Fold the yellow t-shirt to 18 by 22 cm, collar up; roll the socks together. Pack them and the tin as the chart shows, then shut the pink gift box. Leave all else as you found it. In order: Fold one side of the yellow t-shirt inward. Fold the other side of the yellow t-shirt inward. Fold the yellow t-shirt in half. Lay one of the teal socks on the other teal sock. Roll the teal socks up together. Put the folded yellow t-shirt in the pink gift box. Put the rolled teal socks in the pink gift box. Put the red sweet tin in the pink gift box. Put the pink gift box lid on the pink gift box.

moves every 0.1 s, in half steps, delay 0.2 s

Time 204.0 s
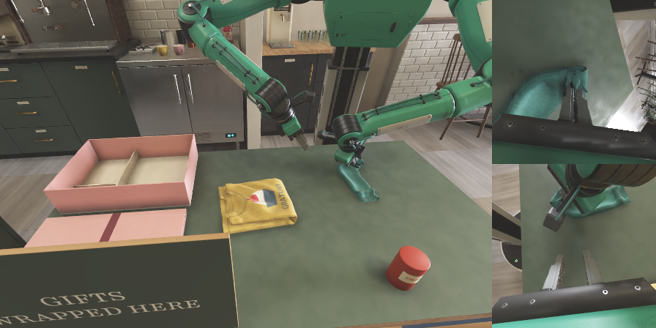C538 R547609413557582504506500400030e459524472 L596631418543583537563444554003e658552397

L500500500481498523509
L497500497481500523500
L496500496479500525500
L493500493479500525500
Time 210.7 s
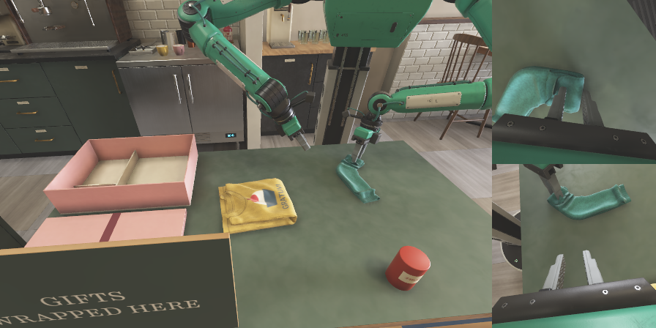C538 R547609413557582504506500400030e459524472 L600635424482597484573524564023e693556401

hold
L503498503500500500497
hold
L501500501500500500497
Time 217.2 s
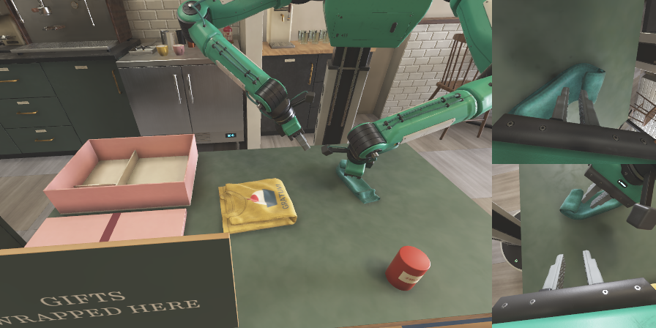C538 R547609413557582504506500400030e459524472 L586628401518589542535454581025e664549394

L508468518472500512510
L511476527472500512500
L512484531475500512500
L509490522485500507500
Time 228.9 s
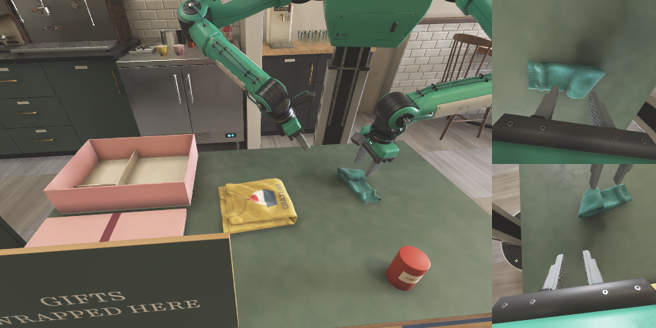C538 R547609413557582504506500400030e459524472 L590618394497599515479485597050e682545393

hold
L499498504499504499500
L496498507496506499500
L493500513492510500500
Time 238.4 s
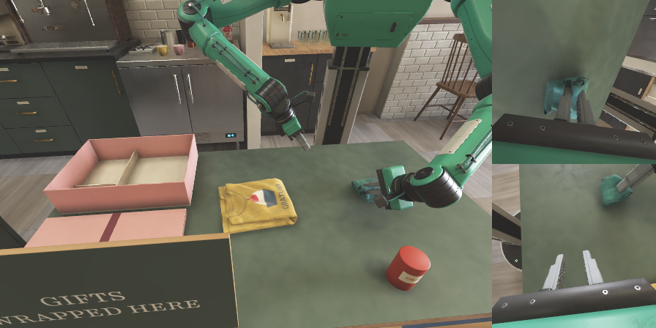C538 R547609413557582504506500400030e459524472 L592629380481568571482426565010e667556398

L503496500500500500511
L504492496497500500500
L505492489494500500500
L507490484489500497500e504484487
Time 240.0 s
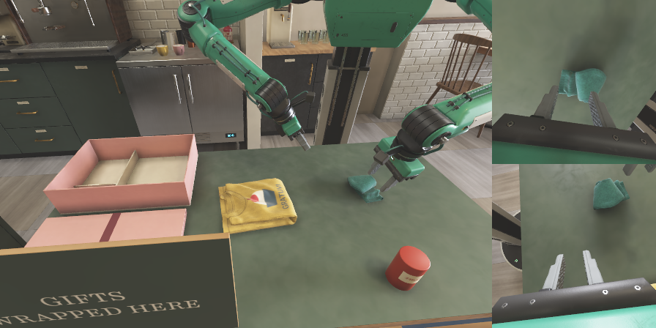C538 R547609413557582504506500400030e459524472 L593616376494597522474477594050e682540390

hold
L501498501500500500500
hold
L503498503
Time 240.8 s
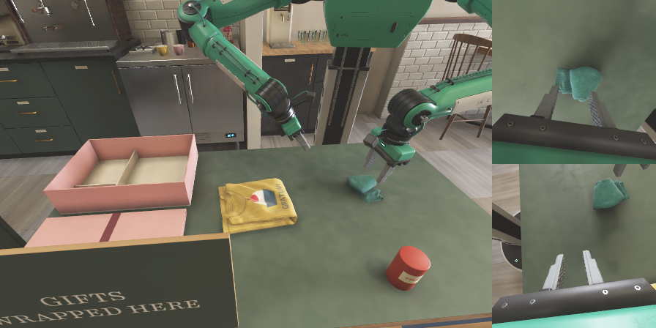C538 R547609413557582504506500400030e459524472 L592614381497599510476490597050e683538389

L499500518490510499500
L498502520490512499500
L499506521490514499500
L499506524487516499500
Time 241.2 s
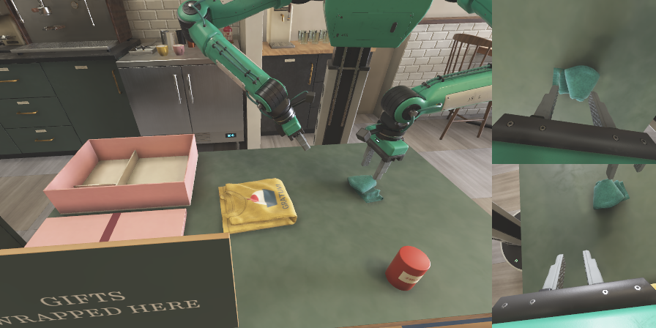C538 R547609413557582504506500400030e459524472 L591615384499600503484497599050e682537389

L501508523487516499500
L501508523487516499500
L501510523484516499500
L501512523484514499497
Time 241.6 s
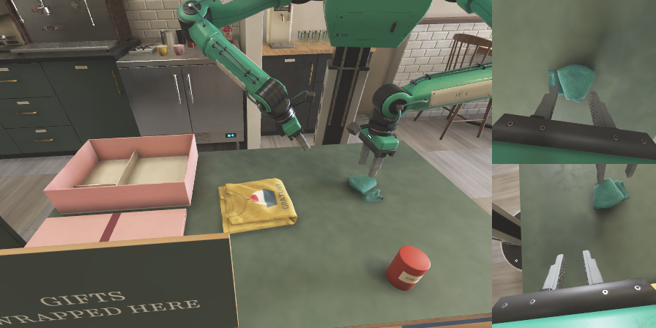C538 R547609413557582504506500400030e459524472 L591617389499600494496506600050e680538389

L501516523483508500497
L502520521480502501500e486510503
L502524518480500501500
L502526513480500501500
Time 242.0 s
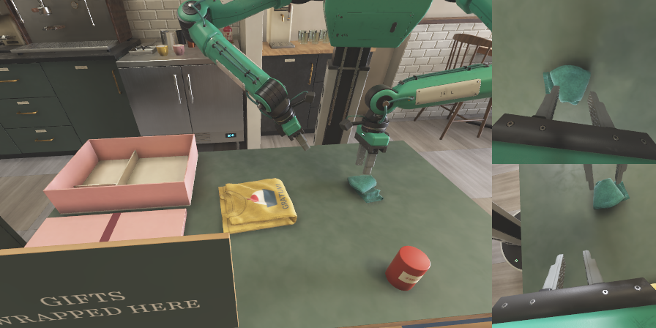C538 R547609413557582504506500400030e459524472 L590620393499598482503518598047e679539389

L502528507
L503528503496500502500
L503530500
L501528501
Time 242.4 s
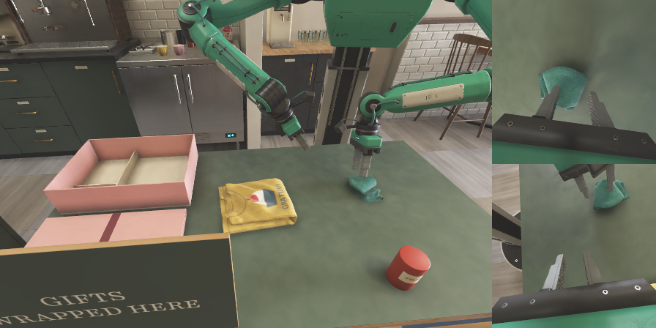C538 R547609413557582504506500400030e459524472 L590626395499596471503529596047e676543391

L501522501
L503518503
L503510503
hold
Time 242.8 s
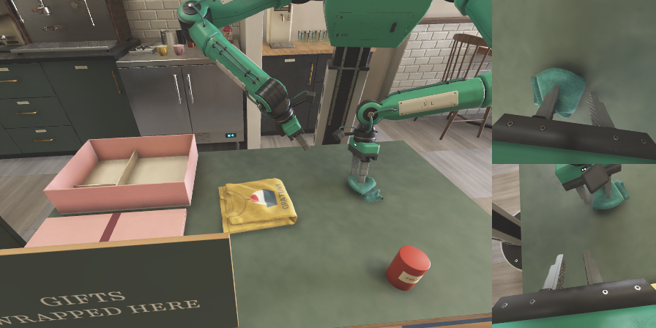C538 R547609413557582504506500400030e459524472 L591632395499596471503529596047e676546393

hold
L501500496496500499497
L500500492491500497500
L500498492490500499497
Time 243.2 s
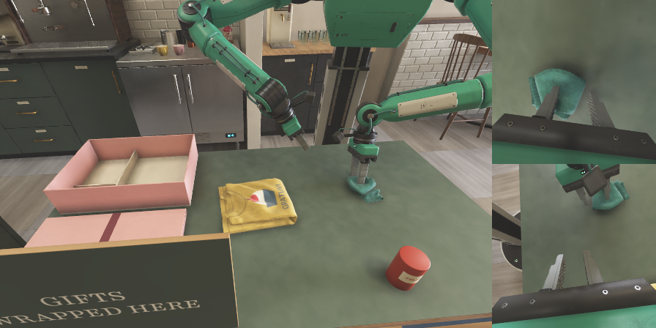C538 R547609413557582504506500400030e459524472 L591633395499596471503529596046e676547393

L501498493492500500500
L503498494492500500497
L503498497492500500500
L501498496493500502497
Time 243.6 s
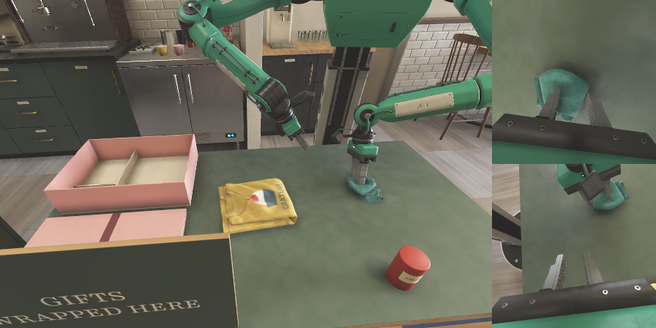C538 R547609413557582504506500400030e459524472 L590633393500593464503536593038e674547393

L501498496493500502500
L501498496492500500497e491496497
L501496496492500500500
L501496496492500500497
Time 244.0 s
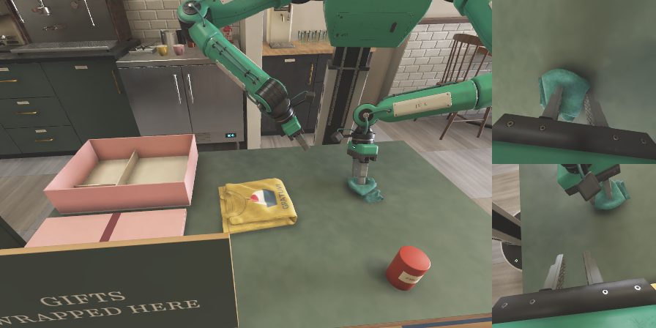C538 R547609413557582504506500400030e459524472 L590633392499591458503542591033e673547393

L503498500492500500500
L503500503494500500497
L501500501
L501498501500500500497
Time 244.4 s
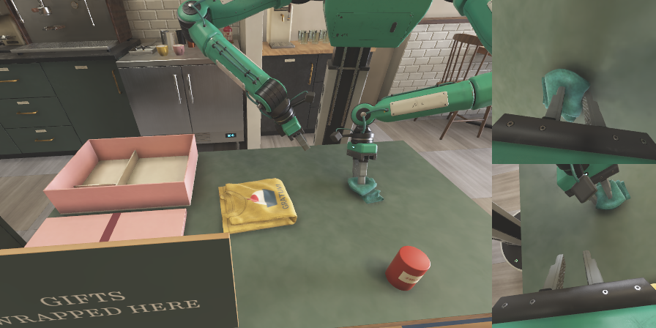C538 R547609413557582504506500400030e459524472 L590632391499588453503547588027e672547393

hold
L503498500500500500497
hold
L501498501499500501497
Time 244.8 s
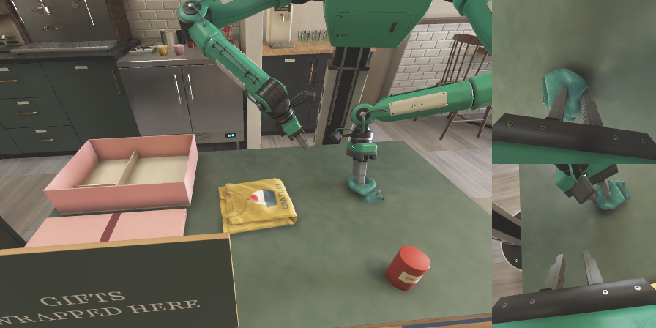C538 R547609413557582504506500400030e459524472 L590632391499588453503547588021e672548393

hold
L501500501500500500497
hold
L501500501500500500497
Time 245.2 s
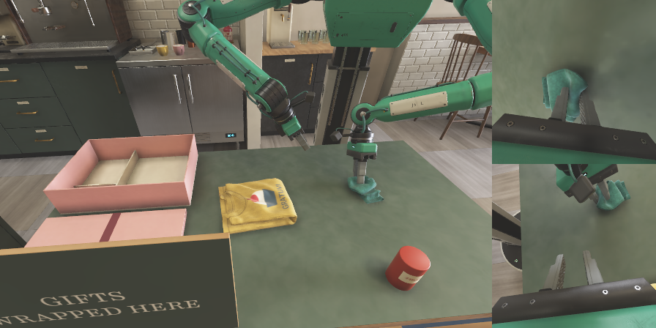C538 R547609413557582504506500400030e459524472 L590632391499588453503548588016e673548393

hold
L501498501500500500497
hold
hold
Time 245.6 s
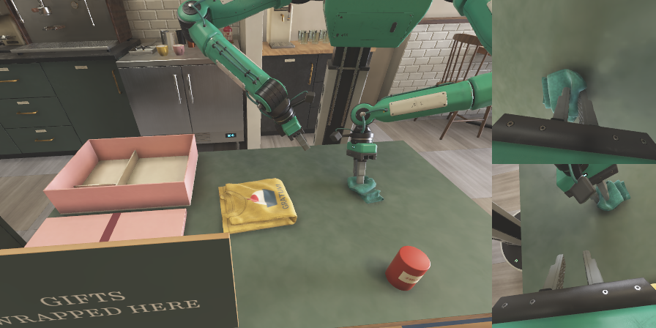C538 R547609413557582504506500400030e459524472 L590632391499588453503547588013e672548393

L503500500
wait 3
L501498501504500501500
L503494500507498501500
L503492500510498501500
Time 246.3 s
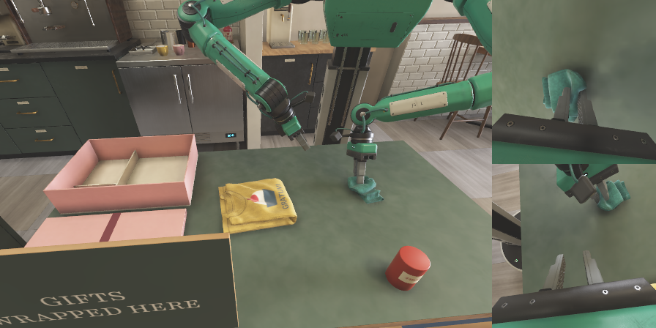C538 R547609413557582504506500400030e459524472 L590632391499588453503547588013e672548393

L503492500513498501500
L503492497514498500500
L503490497517496500500
L503490497518496501500
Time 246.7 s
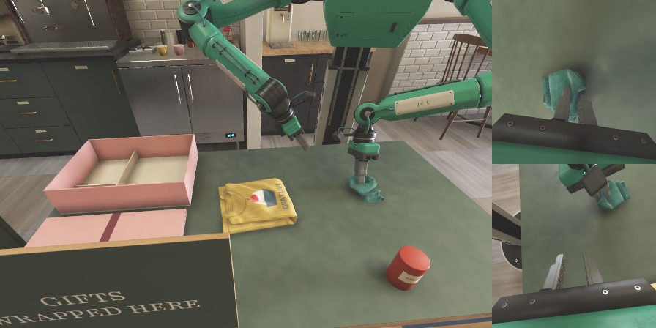C538 R547609413557582504506500400030e459524472 L590631391499592461501539592013e674546393

L503488497518496501500
L504488496521496501500
L503488494523496502497
L504490493523494502500
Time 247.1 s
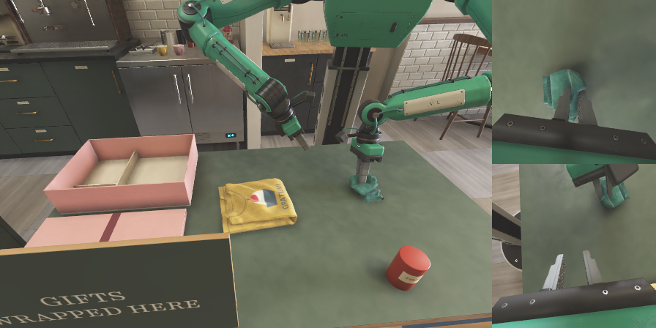C538 R547609413557582504506500400030e459524472 L591629390500597474498526597013e676544392

L504490493524492501500
L504488493524492501500e504490496
L504490493524494504500e506492497
L505490491526494505500
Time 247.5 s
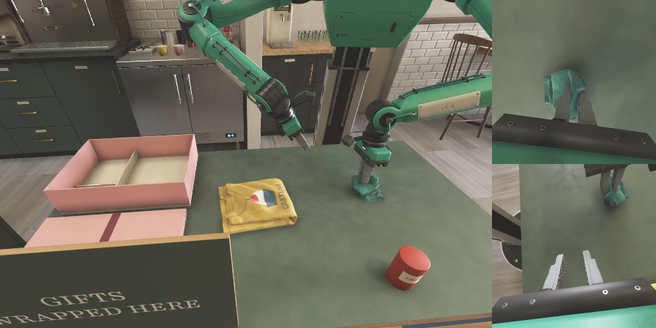C538 R547609413557582504506500400030e459524472 L591627388500600492493508599012e679543391

L508492491526492502500
L507492490526492502500
L504494490527492504500
L505498489527492504500
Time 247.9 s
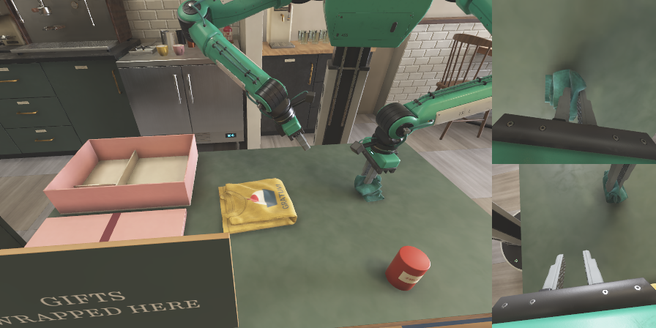C538 R547609413557582504506500400030e459524472 L592625386498599512488488599012e681542391

L507498487526492505500
L505498486524492506500
L507500487523492505500
L508500486523492505500
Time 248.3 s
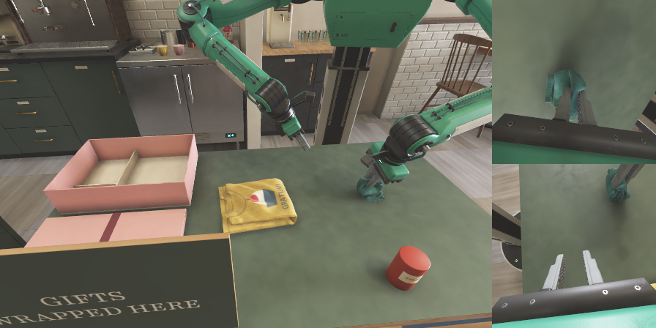C538 R547609413557582504506500400030e459524472 L593625383493595531483468593012e681544392

L507498484523492505500
L505500486523494505500
L507502487520494505500
L508502486520494505500
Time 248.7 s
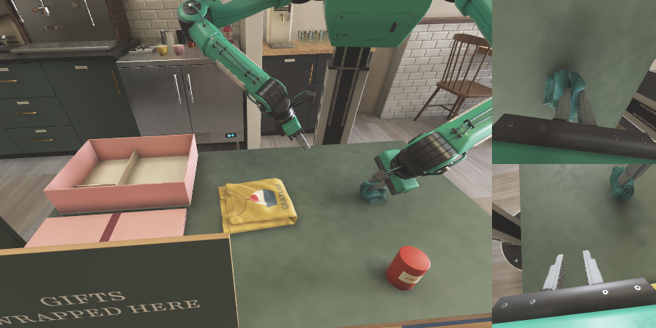C538 R547609413557582504506500400030e459524472 L594625379487587547479451585012e680547393

L507502487519494507500
L505506489517494505500
L507508487516494504500
L505508489513496504500
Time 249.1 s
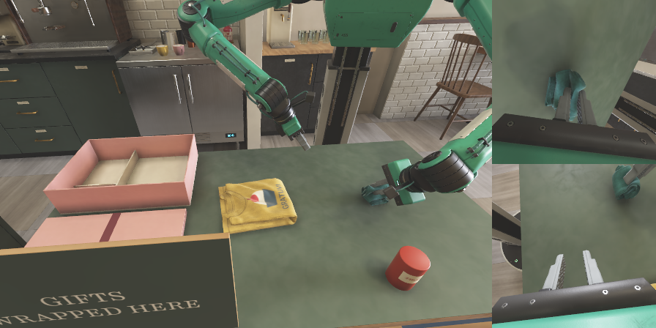C538 R547609413557582504506500400030e459524472 L595626376481578559478438575011e676550395

L507506490510496504500
L505504494510496504500
L506504497509498503500
hold
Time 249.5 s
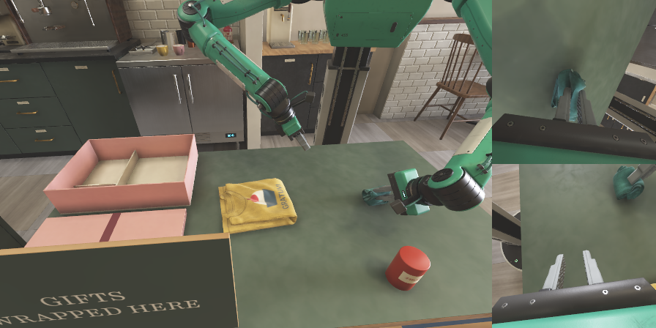C538 R547609413557582504506500400030e459524472 L596628373477571567477429567011e670552396

L503500500
hold
L501498501
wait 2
L501500499504500501500
L503502494506500503500
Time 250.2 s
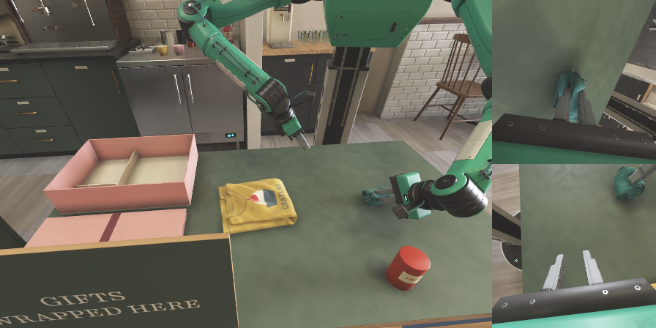C538 R547609413557582504506500400030e459524472 L596628372476569568477428565011e669553396

L504504493506500503500
L504504496504500501515
hold
L504496501500500500508
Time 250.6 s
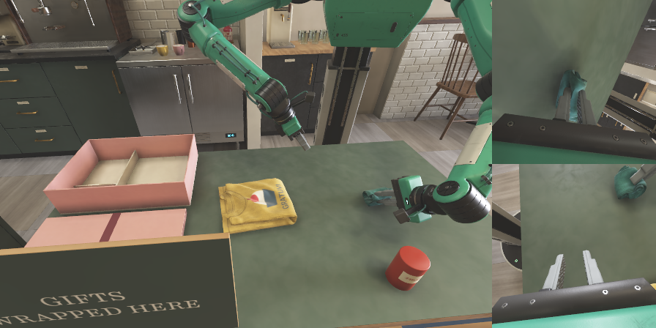C538 R547609413557582504506500400030e459524472 L596629371475566571478425563011e665553397

L506494497497500500500
L507492490496500499500
L508492486491500497500
L509492484487500496500
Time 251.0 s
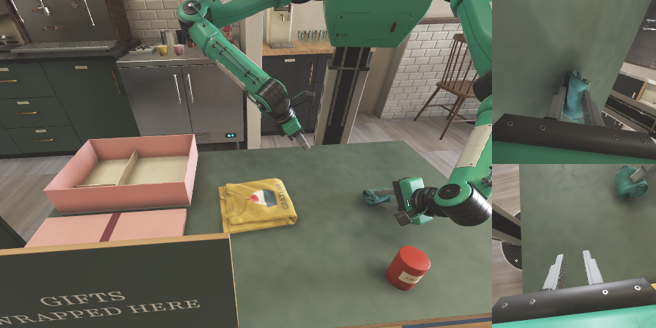C538 R547609413557582504506500400030e459524472 L597629370475567570478425563028e664552396

L509490481483500495500e518480487
L509486481481500493500
L509482481476500491500
L508478483471500489504
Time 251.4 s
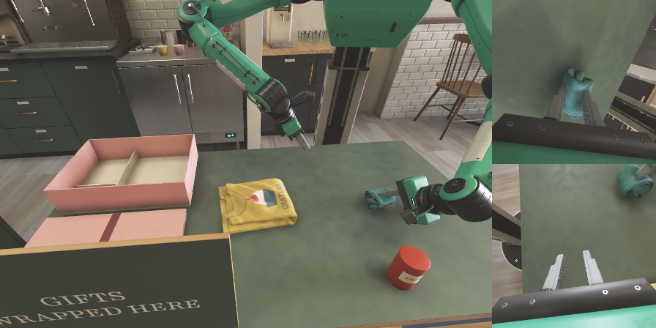C538 R547609413557582504506500400030e459524472 L598627365478575563476433570028e669549394

L508470488469500490500
L504464496467500488509
L499460507466500490500
L495460520466500490510e535458486
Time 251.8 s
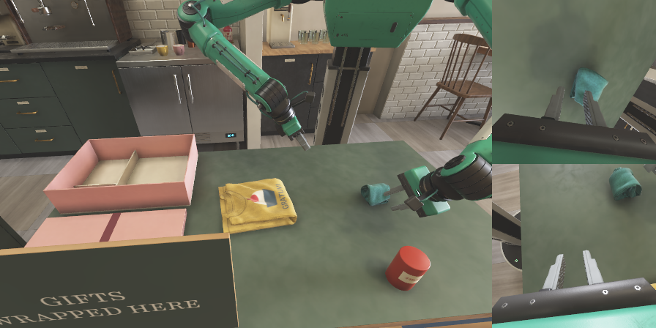C538 R547609413557582504506500400030e459524472 L600622362485588545471453583040e679542391

L492464534467500488500
L490470537469500490500
L494482524481500493500
hold
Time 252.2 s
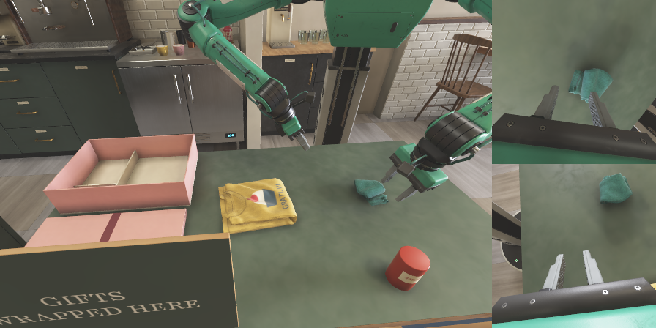C538 R547609413557582504506500400030e459524472 L598615366492597523468476592050e685535388

hold
L501500501
hold
hold
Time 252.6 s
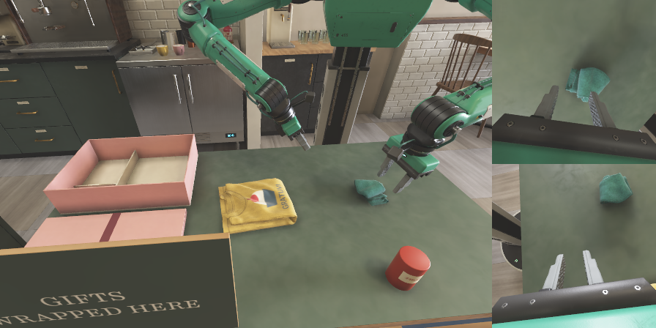C538 R547609413557582504506500400030e459524472 L597613369495599514467485593050e686533388

R507496501501502501500 L504494501499502501500
R516490501502506504500 L510490501497508500500
R524486498500510506500 L516484501497512500500
R530484498502512507500 L518482501497514500497
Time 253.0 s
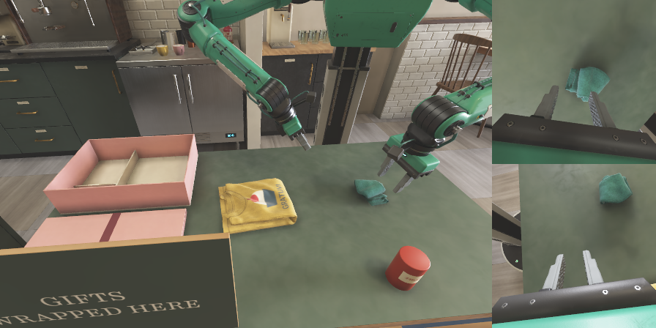C538 R549609413556582503504501400030e459524471 L598612369495599514470485594050e686533388

R534482499504512507500 L523478499496516499500
R538478498503514508500 L525476499496518499500
R542476496503516511500 L525474499494520500500
R547476497505518513500e521490454 L528472499494522500500
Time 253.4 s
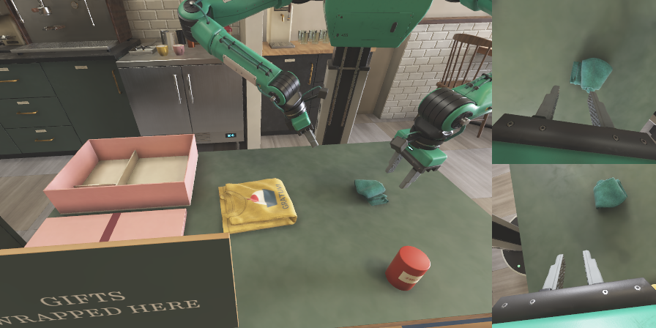C538 R556605412552585499494503400030e461522466 L602607369497599512482488598047e690529387

R549474497506520511500e526490450 L531470499494524500500
R554474496505522513503 L534470499494526500497
R556474496506522514500 L534470499493528499500
R559474496506524514500 L537470496493530499500
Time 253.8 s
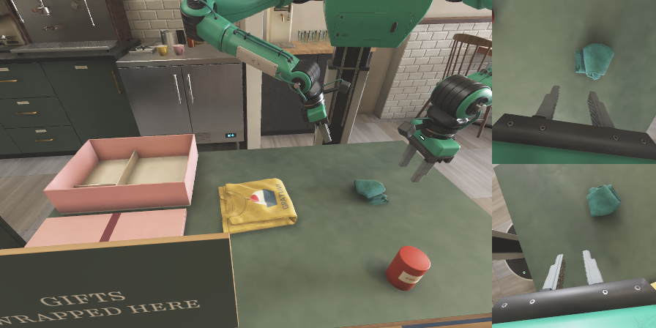C538 R565600410545589496481506402030e464521459 L608602368498600508497492600047e695526387

R561476494506524514500 L537474496493530499500
R563476494506526514500 L538476498492530500497e531474505
R565478495505526515500 L540478499494530500500
R566482494505526515500 L542480499497532500500
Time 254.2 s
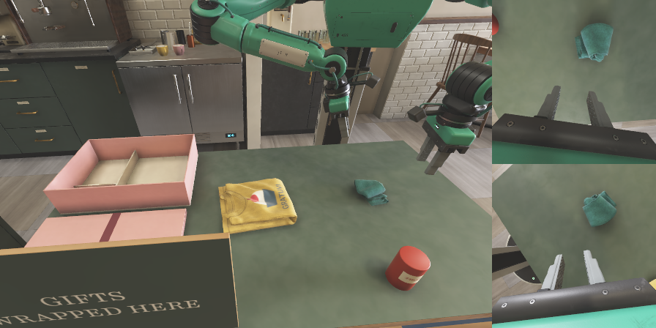C538 R578595409534594493462507408033e473521446 L615596367500600502520498598041e702521388

R569484491505528513500e577502436 L542482499500534500500
R571484492503528508500e575502444 L541482497500534500500
R572486494502528504500e572508453 L541482497500534500500
R571486492502530504500 L541482500500534500497
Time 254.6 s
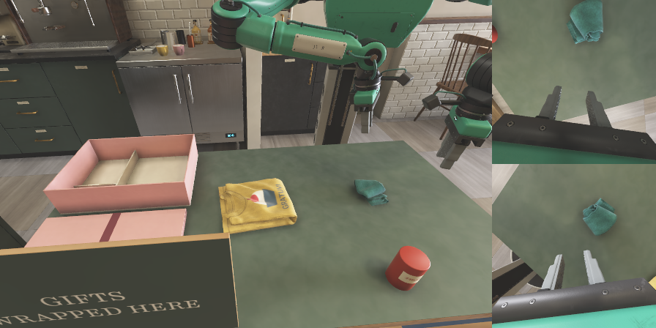C538 R593591407523597491443506418033e489522431 L625592366500600500544500590041e710516390

R571486492502528504500 L541484500500534500500
R572486491502528504500 L542486499500534500500
R569488491502528504500 L541486497500532500500
R568488492500528503500 L540486499500532500500
